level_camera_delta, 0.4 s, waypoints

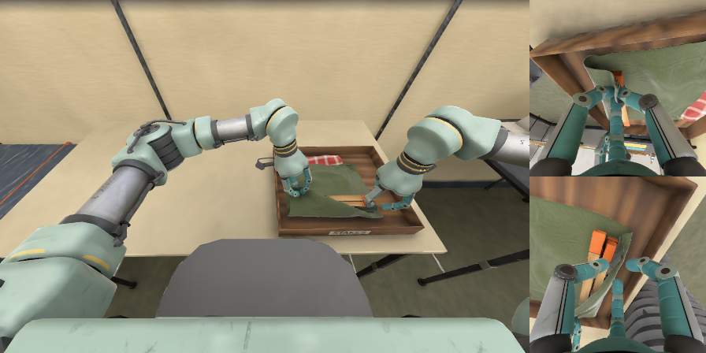R 325 438 272, 0 100 0, -18 0 -98, 30, tips 0 -23 146, 19 11 145, -21 12 145. L 104 456 327, 31 94 -16, -32 27 91, 3, tips 0 5 148, 9 -8 148, -9 -8 149. Base. Head 0 50. Camera 533, 0 77 64, 100 0 0

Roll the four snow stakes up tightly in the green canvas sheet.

R503526499500500500494t500504502i498499501m503499501 L500500500500500500497t500490495i492508495m510510493 B500500500
